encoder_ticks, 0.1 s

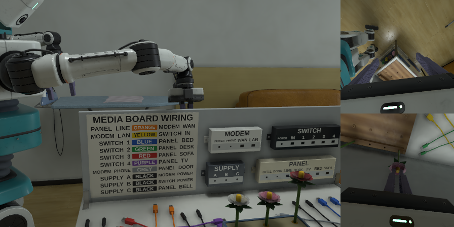R joints 101 39 -111 61 -86 98 -34, 536 -411 230, -19 -27 -94, 80 -59 0, 13. L joints 112 59 -95 121 109 -88 -10, 381 205 314, 5 -14 -99, 95 30 0, 128. Torso joints 401. Base. Camera -272 -1004 538, 74 63 -23, 65 -76 2
3202,2493,785,2741,1066,3167,1657,13,3325,2721,970,3425,3283,1049,1934,128,401,0,0,2048

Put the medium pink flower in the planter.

3217,2472,792,2715,1072,3193,1648,0,3325,2722,970,3425,3283,1049,1934,128,401,0,0,2048
